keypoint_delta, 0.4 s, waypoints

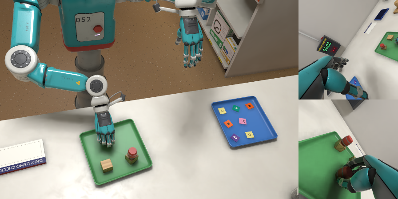R -28 797 438, 7 98 -20, 30 -21 -93, 20, tips 9 15 82, 14 45 83, 3 45 83, -8 38 80, -18 40 72. L 141 530 543, 0 100 0, -26 0 96, 63, tips 10 8 81, 14 -69 82, 3 -70 83, -8 -70 80, -19 -69 68. Camera 821, 9 80 59, 99 -11 0

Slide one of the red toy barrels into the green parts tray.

R500504499504497488496503516t503519494i500489496m500493497l500500500 L499500500501500500501500500
